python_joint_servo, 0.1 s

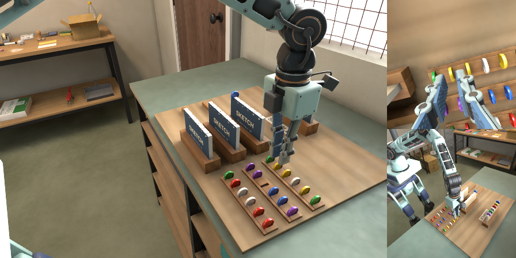R joints -16 63 -46 78 48 59 -28, 617 -111 69, 1 0 -100, -20 -98 0, 17. Torso joints 433. Base. Camera 212 -377 457, 45 70 -56, 81 -58 -7
arm.servo_j([-0.272, 1.103, -0.797, 1.356, 0.842, 1.027, -0.481])
arm.gripper.move(0.017)
torso.move(0.433)
base.move(0.000, 0.000, 0.000)

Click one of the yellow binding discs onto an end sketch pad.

arm.servo_j([-0.271, 1.109, -0.791, 1.357, 0.844, 1.018, -0.486])
